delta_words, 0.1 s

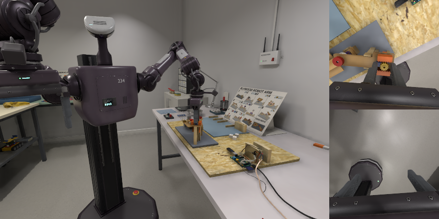R -275 112 320, 0 100 0, -73 0 -68, 110. L 160 254 809, 0 100 0, -37 0 -93, 30. Base. Camera 410, -1 23 97, 100 3 0

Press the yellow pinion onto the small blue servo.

R right 0 tipaway 0 L left 4 up 26 tipaway 0 open 40 B500500500
